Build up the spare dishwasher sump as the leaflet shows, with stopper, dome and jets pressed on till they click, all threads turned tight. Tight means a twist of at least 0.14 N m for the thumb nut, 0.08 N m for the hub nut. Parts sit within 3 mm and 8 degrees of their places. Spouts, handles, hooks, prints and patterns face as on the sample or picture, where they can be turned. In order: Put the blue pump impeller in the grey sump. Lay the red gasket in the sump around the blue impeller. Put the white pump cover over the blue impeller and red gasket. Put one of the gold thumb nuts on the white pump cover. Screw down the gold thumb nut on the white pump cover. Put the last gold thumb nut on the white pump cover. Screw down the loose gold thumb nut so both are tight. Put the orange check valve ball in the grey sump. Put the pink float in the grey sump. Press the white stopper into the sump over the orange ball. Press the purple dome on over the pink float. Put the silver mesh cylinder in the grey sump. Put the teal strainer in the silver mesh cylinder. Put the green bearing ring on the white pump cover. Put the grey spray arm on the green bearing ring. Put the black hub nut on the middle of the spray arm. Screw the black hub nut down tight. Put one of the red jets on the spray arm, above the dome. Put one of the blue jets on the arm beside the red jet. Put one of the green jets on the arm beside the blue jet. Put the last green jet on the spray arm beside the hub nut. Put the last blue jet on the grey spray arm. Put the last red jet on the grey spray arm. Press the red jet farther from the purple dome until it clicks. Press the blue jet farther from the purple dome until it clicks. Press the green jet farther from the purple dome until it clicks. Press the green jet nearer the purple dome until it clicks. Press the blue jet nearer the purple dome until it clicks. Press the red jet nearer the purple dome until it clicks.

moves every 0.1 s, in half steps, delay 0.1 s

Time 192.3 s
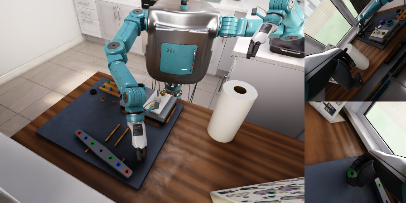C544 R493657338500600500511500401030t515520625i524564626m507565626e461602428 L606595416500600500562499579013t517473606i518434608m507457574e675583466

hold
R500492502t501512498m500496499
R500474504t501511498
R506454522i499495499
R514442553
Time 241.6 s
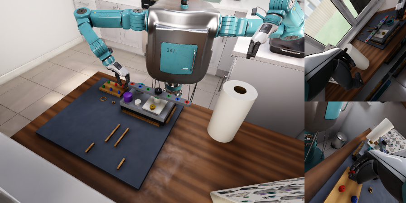C544 R464650436500600500591500460007t515534624i524556625m506558625e407590505 L606595415500600501562499579013t517473606i518434608m507457574e675583466

R513408483502506500500
R521406468500510500500
R532418449500516500500
R543432434500520500500e506474421 Le500502500
R550446426500524500500
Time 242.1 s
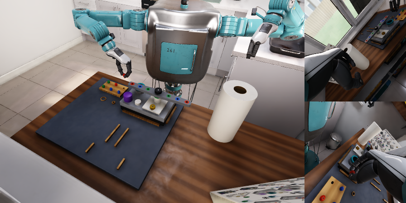C544 R469628428500600501587500451007t515534624i524556625m507557625e407587498 L606595416500600500562500579013t517473606i518434608m507457574e675583466

R552456426500524500500
R543476440500520498500
R525502462498512498500
R511516483498506500500
hold
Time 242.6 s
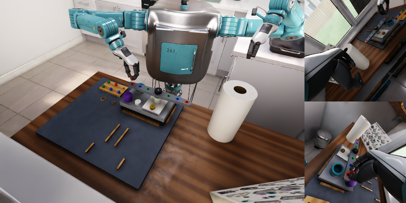C544 R479622413500600501578500438007t515534624i524556625m507557625e410581478 L606595415500600500562499579013t517473606i518434608m507457574e675583466

hold
hold
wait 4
R500504498
R500508498500502498500
R500510498
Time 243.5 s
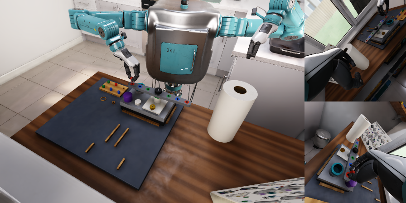C544 R479623413500600500578500437007t515534624i524556625m507557625e410581478 L606595415500600500562499579013t517473606i518434608m507457574e675583466

R500512498
R500512500
R500512500t501507498m500496499
R500512500
R500512500
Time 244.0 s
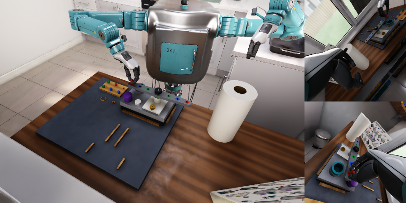C544 R479626413501600500577500437007t515534624i524556625m507557625e410583478 L606595415500600500562499579013t517473606i518434608m507457574e675583466

R500512500
R500512500
R500510500
hold
R500498500
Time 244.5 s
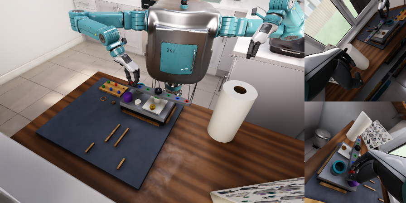C544 R479629413501600500577500437007t516534624i524556625m507557626e410583478 L606595415500600500562499579013t517473606i518434608m507457574e675583466

R500494500
R500492500
hold
hold
hold
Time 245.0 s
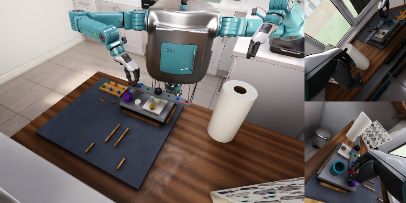C544 R479627413501600500577500437007t516534624i524556625m507557626e410583478 L606595415500600500562499579013t517473606i518434608m507457574e675583466

Rt501503499i499498499m500498499
Rt500501500i500499500m500499500
Rt500499500i500501500m500501500
Rt500499500i500502500m500502500
Rt500498500i500503500m500503500
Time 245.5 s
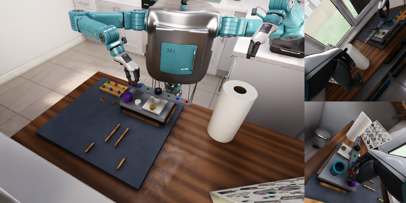C544 R479628413501600500577500437010t516533625i524557625m507558626e410583478 L606595415500600500562499579013t517473606i518434608m507457574e675583466

Rt500497500i500503500m500503500
Rt500494500i500508500m500507500
Rt500496500
hold
hold
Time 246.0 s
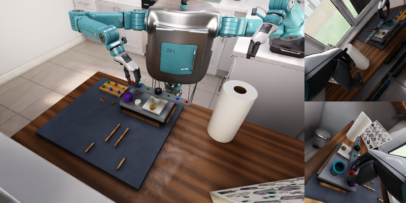C544 R479628413501600500577500437023t515527625i524565625m507566626e410583478 L606595415500600500562499579013t517473606i518434608m507457574e675583466

hold
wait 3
R500482500
R498464502
R479460514
R456472528
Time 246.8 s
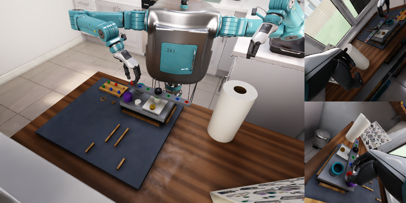C544 R479623413501600500578500437024t516527625i524566625m507567626e410582479 L606595415500600501562499579013t517473606i518434608m507457574e675583466

R437502541
R429534546500498502500
R435562543
R447576534
R462584523
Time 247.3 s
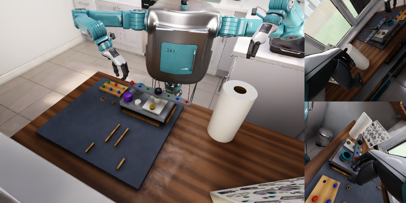C544 R463629424500600500578500437024t516527625i524566625m507567626e407586496 L606595415500600501562500579013t517473606i518434608m507457574e675583466

R475584514
R489568507
R496546502
R500522500
hold
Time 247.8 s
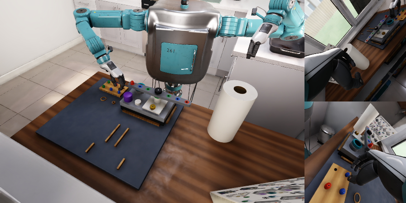C544 R459647426500600500578500437024t516527625i524566625m507567626e407589503 L606595415500600500562499579013t517473606i518434608m507457574e675583466

hold
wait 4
R500516500
R502532500
R502536502
R500532500
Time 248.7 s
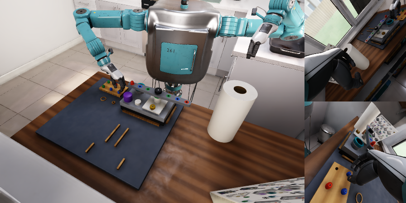C544 R459651426500600500578500437024t516527625i524566625m507567626e407590502 L606595415500600500562499579013t517473606i518434608m507457574e675583466

R500520500
hold
Rm499500500
Rt499500500
hold
Rt499506500i499495500m500494500
hold
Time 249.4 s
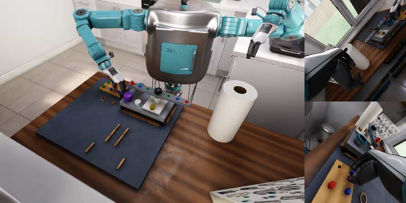C544 R459654426500600500578500437024t515527625i524566625m506566626e407590501 L606595416500600500562499579013t517473606i518434608m507457574e675583466

Rt500506500i500495500m500494500
Rt500507500i500495500m500494500
Rt500507499i500495500m500494500
R500504500t500508499i500494500m500494500
Rt500503499m500499499
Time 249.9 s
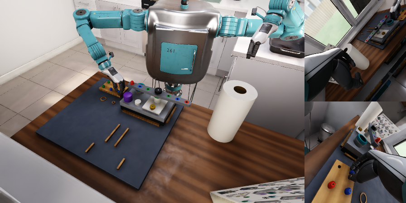C544 R459654426500600500578500437009t515533625i524558626m506557626e407590501 L606595416500600500562499579013t517473606i518434608m507457574e675583466

Rt500507498i499498499m500498498
Rt501510497i499498498m500496498
hold
R500492500i499496499
R500472500
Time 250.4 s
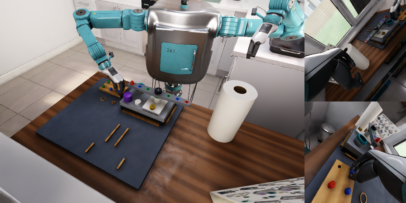C544 R459654426500600500578500437007t515534625i524557625m506556626e407590502 L606595416500600500562499579013t517473606i518434608m507457574e675583466

R500442500
R500414500
R508400497500502500500
R521396488
R538406477500504500500
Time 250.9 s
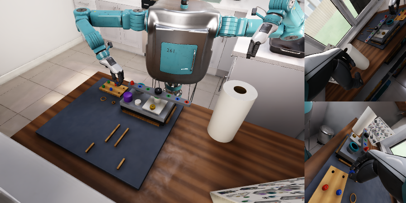C544 R460635426500600500577500437007t516535625i524557626m506556626e407588501 L606595416500600500562500579013t517473606i518434608m507457574e675583466

R557420463500508500500e504470431 Le500500498
R574440454500510500500
R584454449500512500500
R588476449500512498500
R584494451500510498500
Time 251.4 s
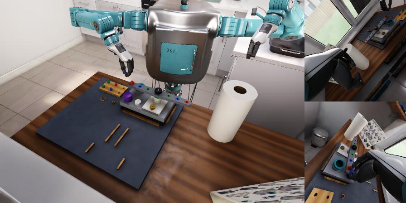C544 R475618416499600500573501432007t516535625i524557626m506556626e409581484 L606595415500600501562499579013t517473606i518434608m507457574e675583466

R565512463500508498500
R534530479e515496465
R509530493
R500516500
hold
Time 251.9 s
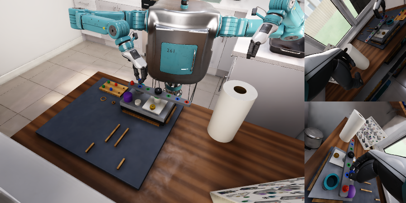C544 R489621408500600500569500427007t516535625i524557626m506556626e414578469 L606595415500600500562499579013t517473606i518434608m507457574e675583466

hold
hold
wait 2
Rt499508498
hold
hold
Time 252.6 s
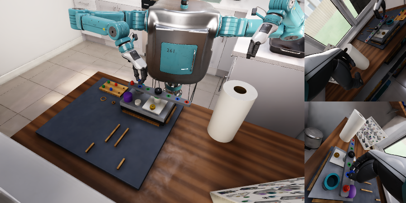C544 R489622408500600500569500428007t515535625i524557626m506556626e414578469 L606595415500600501562499579013t517473606i518434608m507457574e675583466

R500502500
R502506498
R502510498
R500512498
R500512500
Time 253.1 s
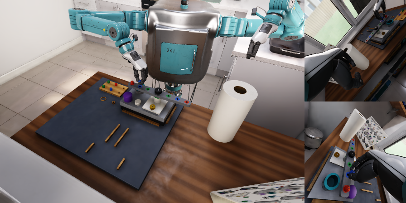C544 R489623408500600500569500428007t515535625i524557626m506556626e414579469 L606595415500600500562499579013t517473606i518434608m507457574e675583466

R500512500
R500512500
R500512500
R500512500
R500512500
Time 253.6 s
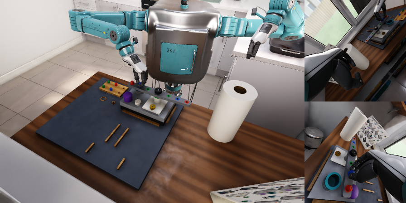C544 R489627408500600500569500428007t515535625i524557626m506556626e414580469 L606595415500600500562499579013t517473606i518434608m507457574e675583466

R500510500
hold
R500498500
R500494500
R500494500
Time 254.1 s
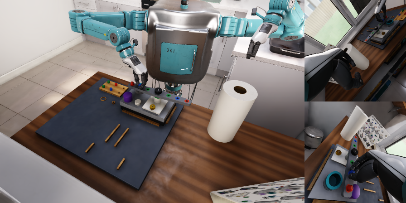C544 R489628408500600500569500428007t515535625i524557626m506556626e414580469 L606595415500600500562499579013t517473606i518434608m507457574e675583466

hold
hold
hold
Rt500504499i500498499m500498499
Rt500501500i500499500m500499500
Rt500499500i500501500m500501500
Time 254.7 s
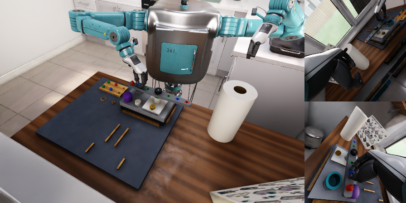C544 R489627408500600500569500428008t515534625i524557626m506557626e414580469 L606595415500600500562499579013t517473606i518434608m507457574e675583466

Rt500498500i500502500m500502500
Rt500498500i500503500m500503500
Rt500497500i500503500m500503500
Rt500493499i499508499m500508499
Rt500495499
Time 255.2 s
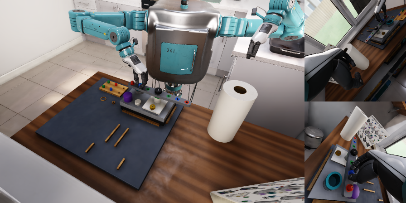C544 R489627408500600500569500428017t515530625i524562626m506562626e414580469 L606595415500600500562499579013t517473606i518434608m507457574e675583466

Ri500504500
Rt501500500
Rt500501500
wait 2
R500482500
R496462502
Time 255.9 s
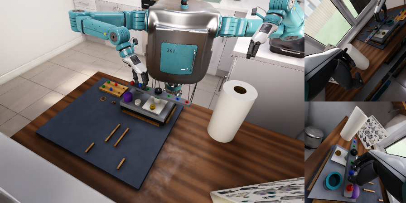C544 R489627408500600500569500428024t515527624i524566626m506566625e414580469 L606595415500600500562499579013t517473606i518434608m507457574e675583466

R483446509498504502500
R463444519498508500500
R440474533500512500500
R423510542502516500500
R416532549502518500500
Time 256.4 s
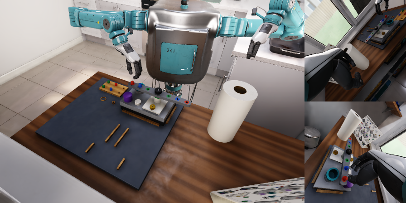C544 R480617413500600499564499423024t515528624i524566626m506567625e411579477 L606595415500600500562500579013t517473606i518434608m507457574e675583466

R416536549500518500500
R416534547500518502500
R416534547500518502500
R416534547500518500500
R418534547502518500500e514530597 Le502500500
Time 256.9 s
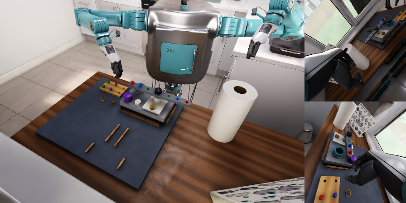C544 R455627427500600499549499413024t515528624i524566626m506567625e408589511 L606595415500600501562500579013t517473606i518434608m507457574e675583466

R417538545502518502500e519530589
R423546542500516502500
R439560535500514500500
R456568524500510500500
R475560512
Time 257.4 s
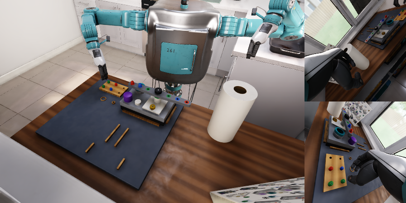C544 R437641437500600499536499407024t515528624i524566626m506567625e413594530 L606595416500600500562500579013t517473606i518434608m507457574e675583466

R490542505
R498522500
hold
hold
hold
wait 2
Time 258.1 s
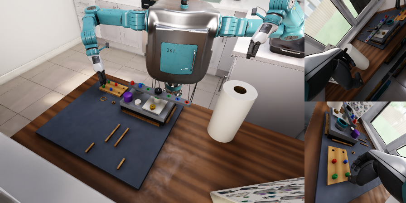C544 R436647438500600499536500407024t515528624i524566626m506567625e413594531 L606595415500600500562499579013t517473606i518434608m507457574e675583466

hold
R500516500
R500530500e498504496
R500536500502500500500e496504494
R500532500e496502494
R500520500e498498498
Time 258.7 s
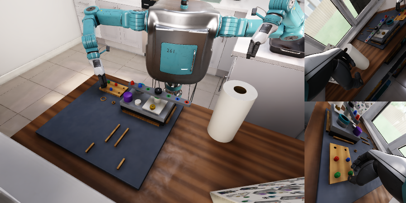C544 R436653438500600500536500407024t515528624i524566626m506567625e413594529 L606595415500600501562499579013t517473606i518434608m507457574e675583466

Re498500500
hold
hold
Rt500505500i500494500m500495500
hold
R500502502i500494500m500495500
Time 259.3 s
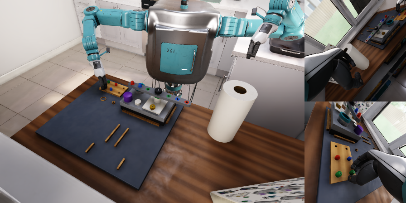C544 R436654438500600500536500407019t515530624i524564626m506564625e413594529 L606595415500600500562499579013t517473606i518434608m507457574e675583466

R500502502t500504500i500493500m500495500
Rt500504500i500493500m500495500
Rt500504500i500493499m500495500
Rt500501500i499496499m500499500
Rt501505499i499496499m500498499
